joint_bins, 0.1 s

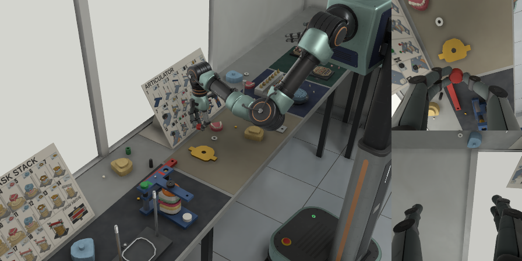R joints -30 9 138 0 -32 -89, 474 -244 1135, 97 4 -25, -7 99 -12, 126, tips 0 -75 146, 12 74 147, -12 74 147. L joints 4 41 97 42 -99 -5, 431 438 969, -1 -1 -100, -98 18 0, 18, tips 0 18 145, 12 -16 146, -12 -17 147. Torso joints 867. Base. Camera -595 1484 2019, 57 -57 -59, -71 -71 0

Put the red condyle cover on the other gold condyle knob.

128 128 128 128 128 128 255 128 128 128 128 128 128 128 128 128 130 130 125 130 128 126 6 128 128 128 128 128 128 128 128 128 128 128 128 128
